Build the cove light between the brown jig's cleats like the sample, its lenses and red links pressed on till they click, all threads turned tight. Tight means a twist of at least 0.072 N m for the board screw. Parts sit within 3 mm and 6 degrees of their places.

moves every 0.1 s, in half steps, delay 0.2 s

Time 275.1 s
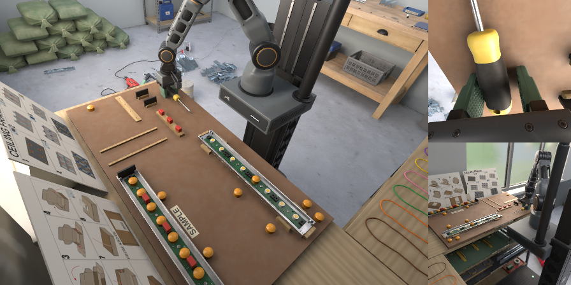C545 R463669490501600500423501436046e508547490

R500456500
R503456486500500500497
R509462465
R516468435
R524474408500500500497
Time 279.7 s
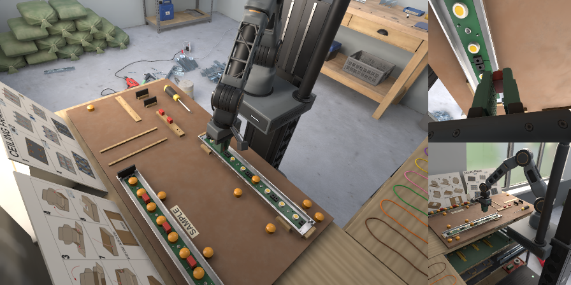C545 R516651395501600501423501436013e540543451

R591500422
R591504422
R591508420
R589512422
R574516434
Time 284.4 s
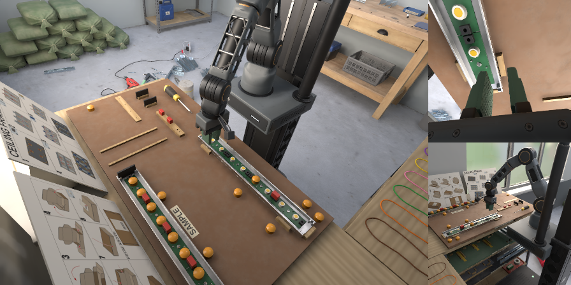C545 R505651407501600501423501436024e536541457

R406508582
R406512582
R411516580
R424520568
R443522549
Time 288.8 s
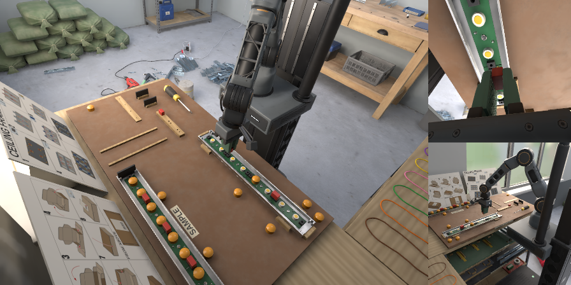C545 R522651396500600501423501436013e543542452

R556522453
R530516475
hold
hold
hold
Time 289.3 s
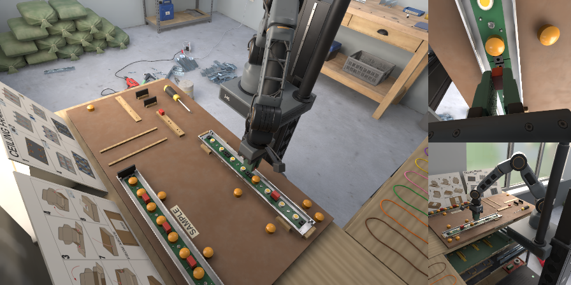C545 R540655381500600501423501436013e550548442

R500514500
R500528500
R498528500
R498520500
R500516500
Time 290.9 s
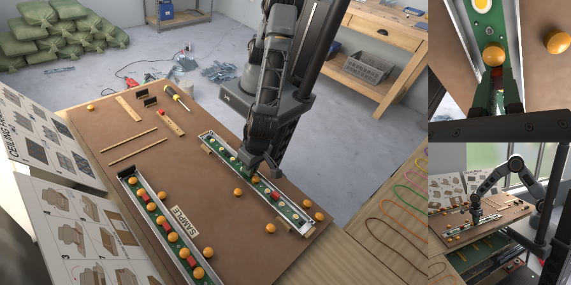C545 R540662381500600501423501436013e549551438

R500498500
R500486500
R496476504500500500503
R478472518
R459472536
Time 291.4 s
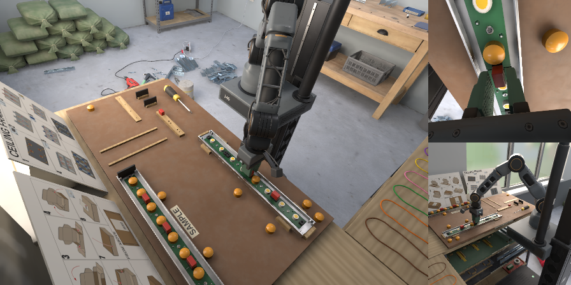C545 R540660381500600501423500436021e549550439

R435474556
R417480573
R409486578
R407488578
R407492580
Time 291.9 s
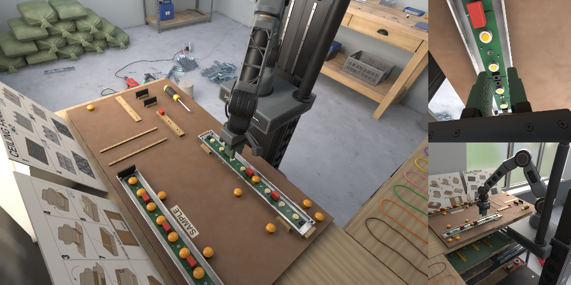C545 R524653395501600500423501436024e544543449

R409494580
R407496580
R407498580
R407502580
R407504580
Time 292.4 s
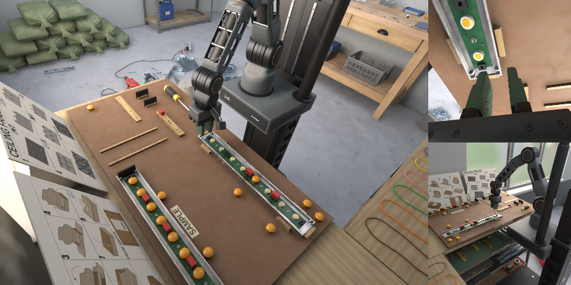C545 R499651417501600500423501436024e536539461

R407506580
R407508580
R407512580502498502500
R409516578
R424522566
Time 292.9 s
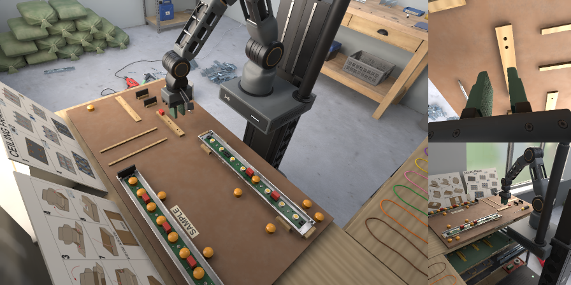C545 R477652436501600500423501436024e525541469

R444524547
R470516523
R489506507
hold
hold
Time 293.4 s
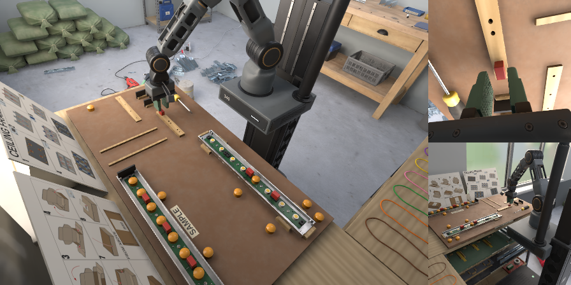C545 R460657451501600500423501436024e514546473

hold
hold
R500518500
R500534500500502500500
R500532500
R500520500
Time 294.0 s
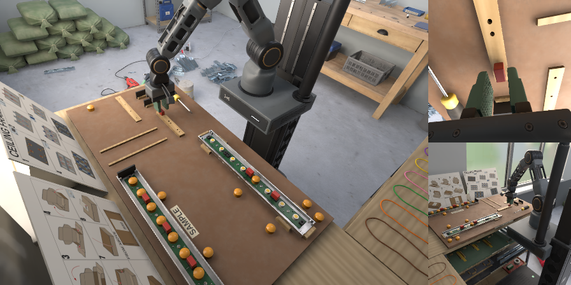C545 R460660452501600500423501436024e513547472

R500508500
R500502500
R500500500500500500476
hold
hold
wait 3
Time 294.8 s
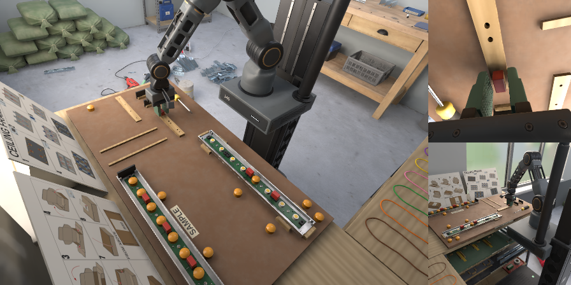C545 R460664451501600500423501436024e510549471

hold
hold
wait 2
R502490500
R504478498
R520468484
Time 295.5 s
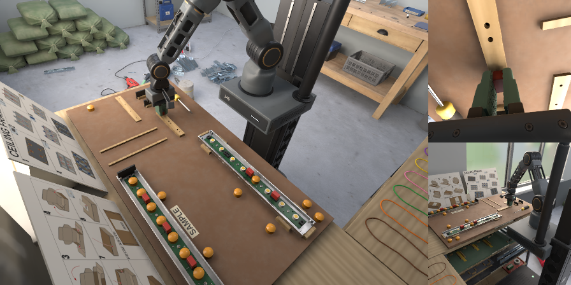C545 R460664451501600500423501436013e510549471

R541464466
R569466446
R588472432
R595478426500500498500
R595482424
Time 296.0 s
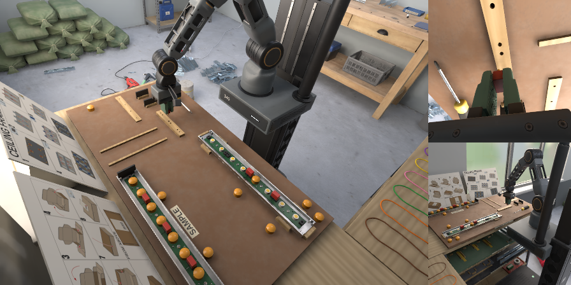C545 R469656444500600501423501436013e519543470

R597486424
R599490424
R599496422
R597498422
R597504422
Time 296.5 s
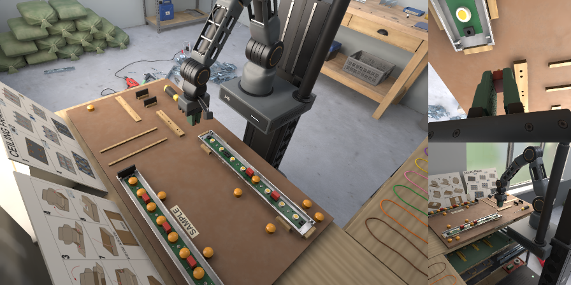C545 R495651424500600501423501436013e534538465

R595510424
R580518437
R558524455
R530516475
hold
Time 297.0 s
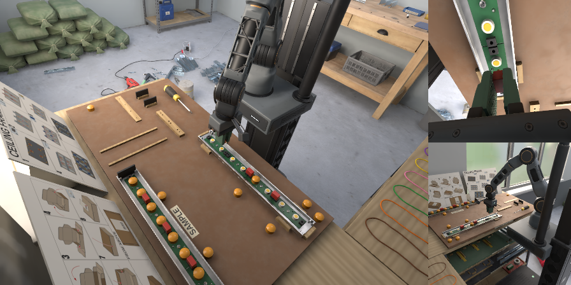C545 R518652405500600502423501436013e542540456

R500500500
hold
R500502500
R500516500
R500528500
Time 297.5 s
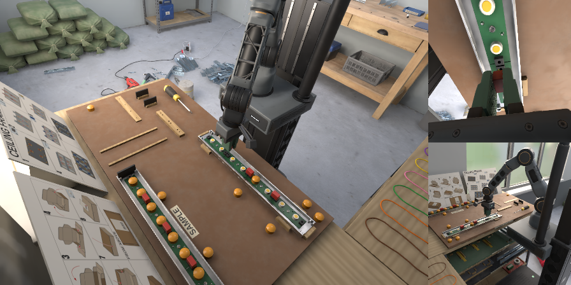C545 R523655401501600501423501436013e543541453

R500528498
R500520500
R500516500
R500516500
R500518500
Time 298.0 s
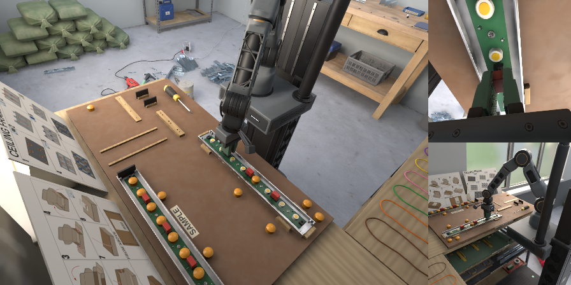C545 R523660401501600501423501436013e542544449

R500524500
R500526500
hold
hold
R500512500
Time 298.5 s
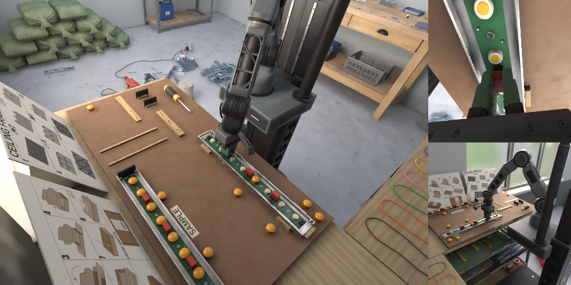C545 R523662401500600501423501436013e541544448

R500502500500500500510
R500500500500500500508
hold
hold
hold
hold
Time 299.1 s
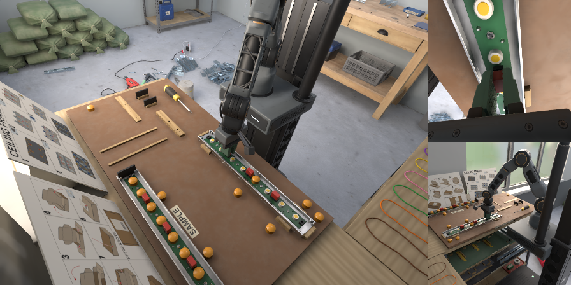C545 R523662401500600501423501436013e542544449

R500498500
R500488500
R496476502500500500517
R475472510502496500500
R448474519504492502500
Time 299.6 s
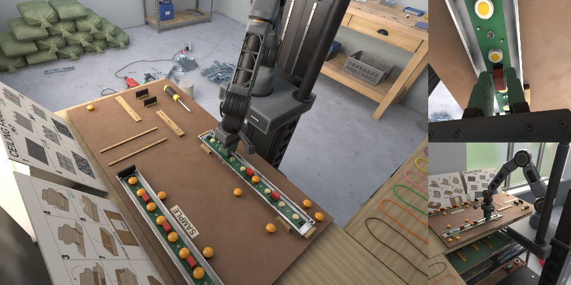C545 R523660401500600501423501436021e542544449

R417480533506488505500
R396484541505486507500
R388488544505484507500
R388490544507484507500
R388492544507484509500
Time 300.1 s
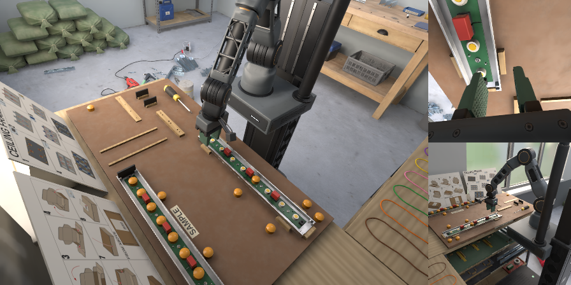C545 R507654408497600504428501430038e537542455

R385494546505482508500
R385496546505482508500
R384496544505484508500
R386498542505484508500
R386498544505482510500
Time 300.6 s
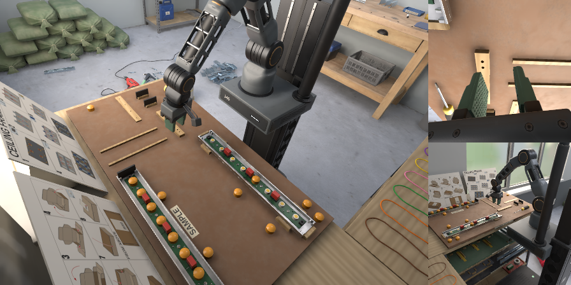C545 R473652421490599509442501419038e525544459

R386500544505482510500
R386500544505484508500
R386502544505484508500
R384504544505484510500
R384506542503484510500
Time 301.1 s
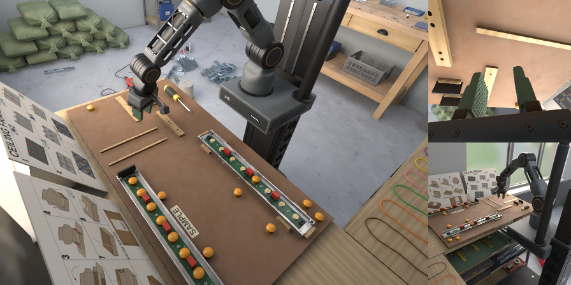C545 R442652434481598511455501411038e512551462

R386506542503482510500
R386508544503482510500
R386510542503484510500
R384512542503484510500
R388516540501484510500
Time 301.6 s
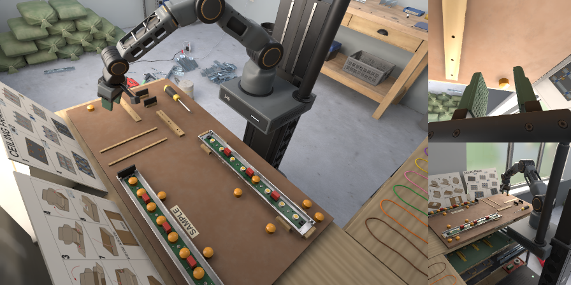C545 R411653446472595510469501405038e497564466

R407520534501486510500
R432522524501490508500
R461514511500494504500
hold
hold
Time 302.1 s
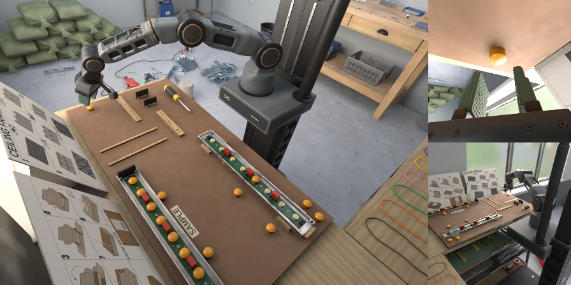C545 R387658455465593508481501402038e484587471

hold
hold
hold
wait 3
R500524500
R500546500
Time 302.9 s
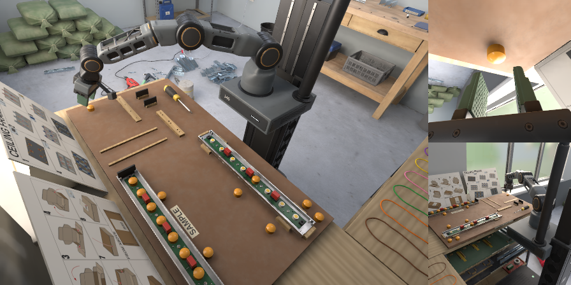C545 R386658455464593507481500402038e483589471

R500542500
R500522500
R500508500
hold
R500500500
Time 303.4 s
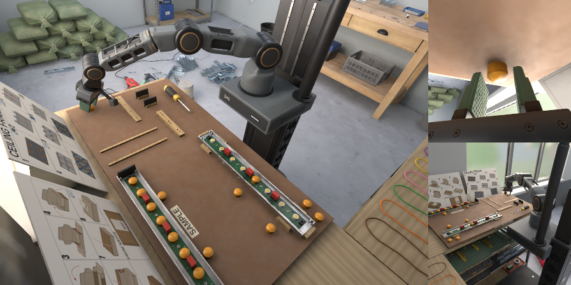C545 R386665455464593507481501402038e482594471

R500500500502500500462
hold
hold
hold
hold
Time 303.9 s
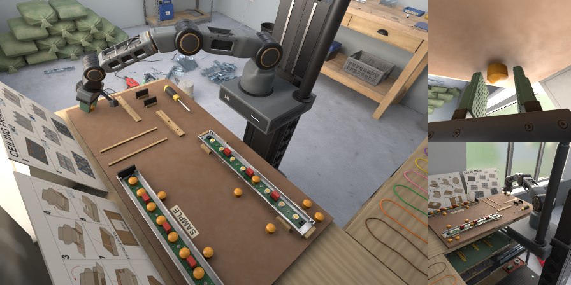C545 R386666455464593508481501402034e482594471

hold
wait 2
R500492500
R504482498
R525470492500504500500
R549466486500508500500
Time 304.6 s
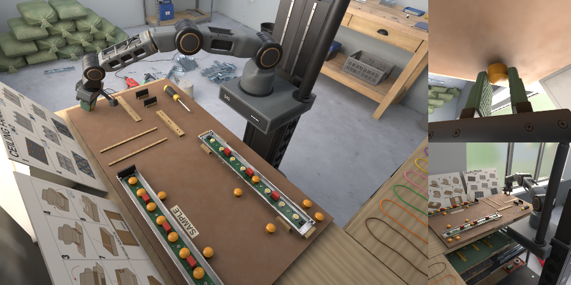C545 R386666455464593508481501402025e482594471

R578468479500512500500
R599476471500516500500
R611482468500518500500
R613486468500518498500
R611488468500518498500
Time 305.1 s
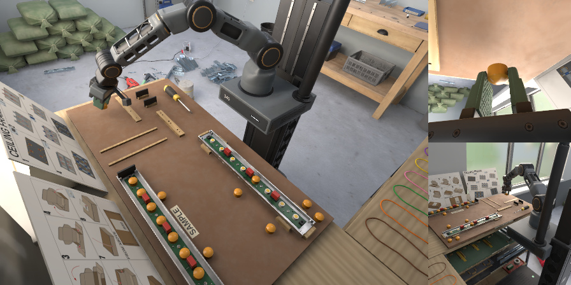C545 R402658450464593511473501404025e491572468

R611490468500518498500
R613492468500520498500
R611492468500520498500
R611494468500518498500
R611494468500518498500
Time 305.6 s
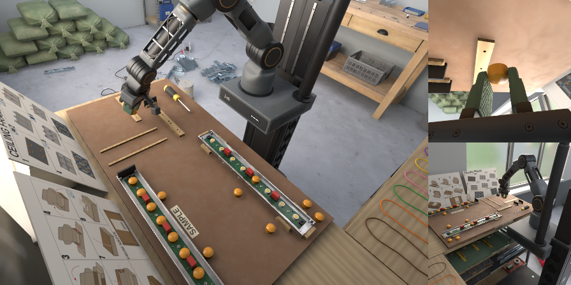C545 R436654440467593518455501411025e507554464

R611496468500520500500
R611496466500520500500
R613498466500518498500
R613500466500518498500
R611502468500520498500
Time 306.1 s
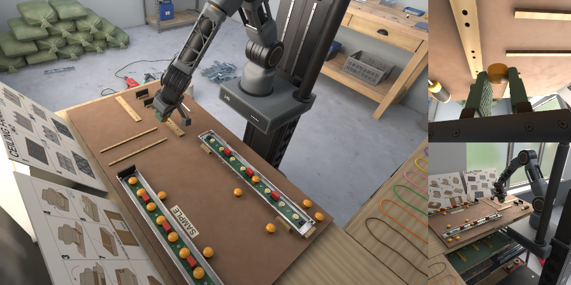C545 R466652431470592523440500420025e523545460

R611504466500520498500
R611508466500518498500
R609510468500518498500
R591516472500516498500
R568518478500512498500
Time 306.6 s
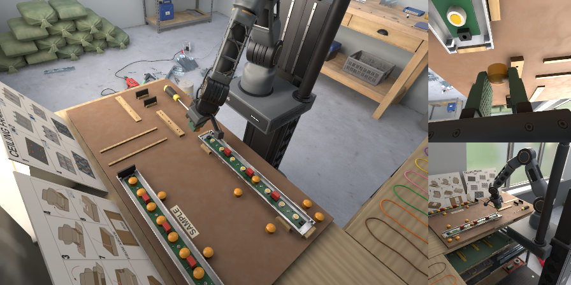C545 R497653422474592528428501431025e536542456

R537514487
hold
hold
hold
R500514500
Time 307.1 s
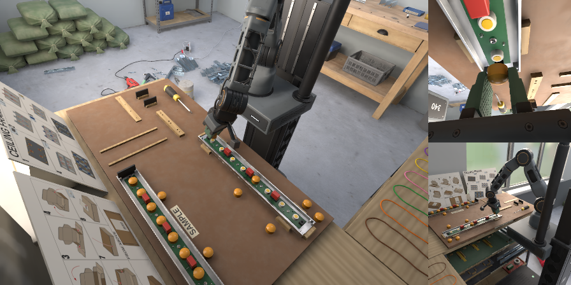C545 R509656419477593530423501436025e541543451

R500528500
R498528500
R498520500
R500516500
R500516500
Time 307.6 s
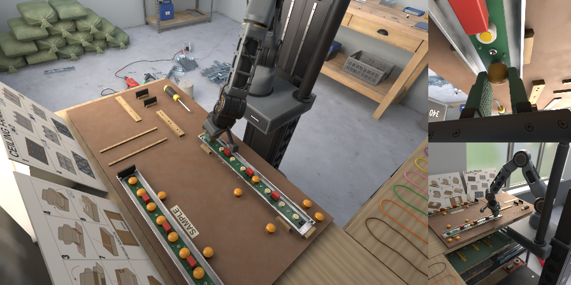C545 R509661419477593530423501436025e539545448

R500518500
R498526502
hold
R498524502
hold
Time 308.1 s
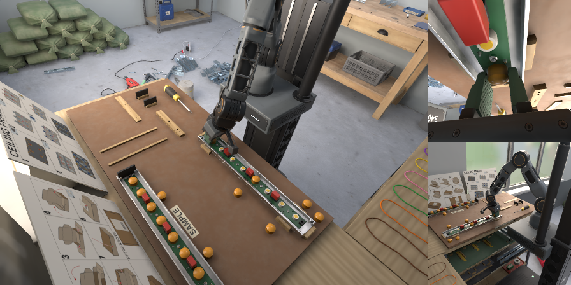C545 R509663419477593530423501436025e539546447

hold
R500510500
R500502500500502500510
R500500500500500500506
hold
hold
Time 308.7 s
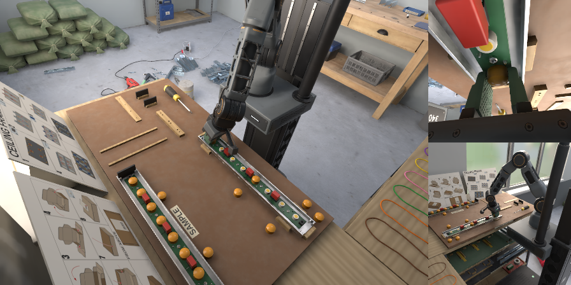C545 R509664419477593530423501437025e539546447

R500498500
R500490500
R500482500
R500478500
R498476496500498500507
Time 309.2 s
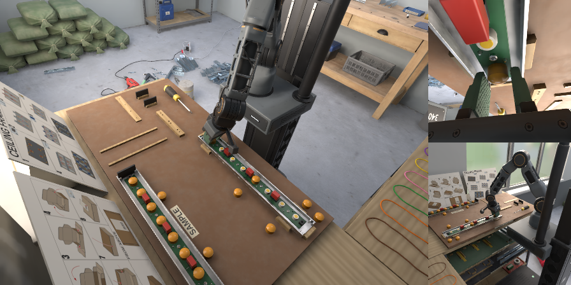C545 R509662419477593530423501436031e539546447

R488472479498486498500
R476472458494470495500
R462476432493452491500
R451482413491438487500
R448490407491432485500
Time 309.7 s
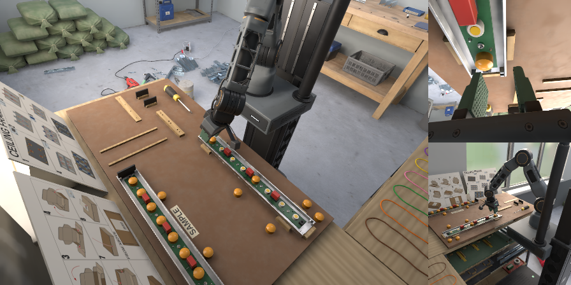C545 R505655412475594523434501425038e540543451

R450494409493432485500
R452498409495432486500
R450502409497432484500
R450506409499432484500
R452510409501432484500
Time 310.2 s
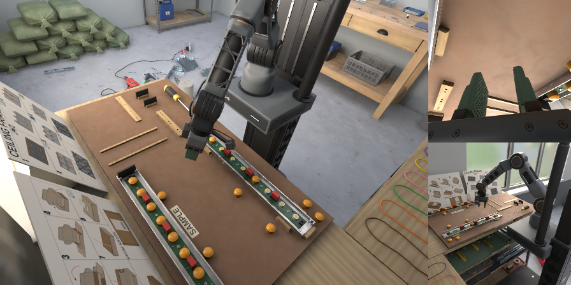C545 R491653387482598503492502400038e533550445

R452514411503432484500
R451520415505434484500
R460526430505444486500
R473530447505458490500
R486520473502478496500
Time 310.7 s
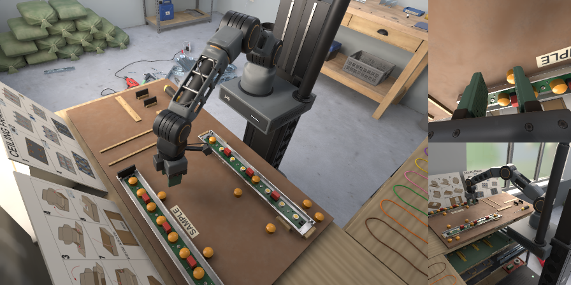C545 R477656364497600500552501415038e521571432

hold
R500500500
hold
hold
R500524500
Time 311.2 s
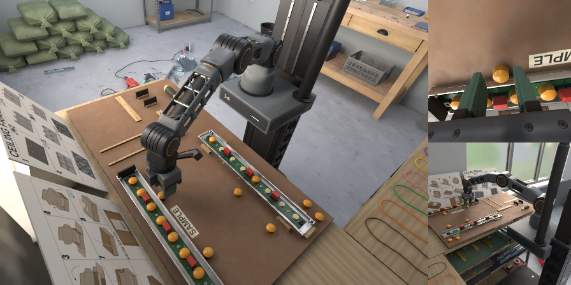C545 R475660358500600501564500423038e518585427

R500544500
R498542500
R500522502
R500508502
hold
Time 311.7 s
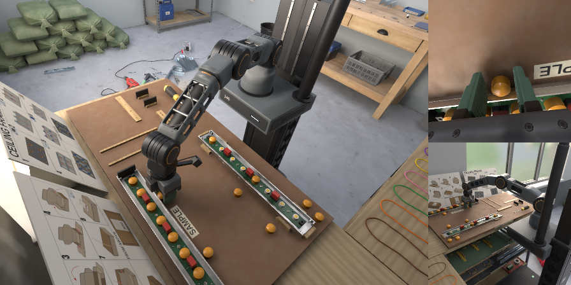C545 R475667358500600501563501423038e517589426

hold
R500500500500500500462
hold
hold
hold
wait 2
